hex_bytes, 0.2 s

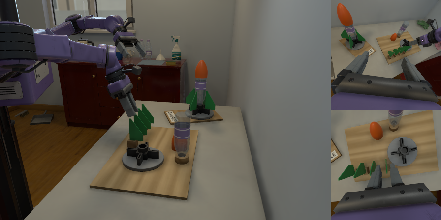R -119 331 849, 38 92 -7, -18 0 -98, 26. L -140 176 1179, 53 61 -59, -69 -10 -72, 94. Base. Camera 486, 0 36 93, 100 0 0

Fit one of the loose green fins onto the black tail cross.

7D87FE85E800800800B98800800800800800800000800800800
